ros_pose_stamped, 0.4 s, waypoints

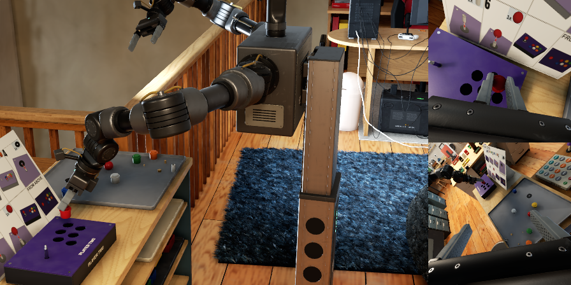R 569 -179 1299, 8 82 -57, 87 -33 -36, 110. L 533 534 999, 53 13 -83, 25 -97 1, 23. Camera -294 1952 1784, 25 -90 -36, -96 -27 0
right_pose: {position: {x: 0.5693, y: -0.1789, z: 1.2985}, orientation: {x: -0.772, y: -0.434, z: -0.267, w: 0.381}}
right_gripper: {position: 0.1100}
left_pose: {position: {x: 0.5335, y: 0.5340, z: 0.9994}, orientation: {x: -0.950, y: -0.122, z: -0.286, w: 0.032}}
left_gripper: {position: 0.0233}

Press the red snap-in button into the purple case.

right_pose: {position: {x: 0.5695, y: -0.1791, z: 1.2984}, orientation: {x: -0.772, y: -0.434, z: -0.267, w: 0.381}}
left_pose: {position: {x: 0.5298, y: 0.5873, z: 0.9730}, orientation: {x: -0.943, y: -0.166, z: -0.283, w: 0.050}}
left_gripper: {position: 0.0005}
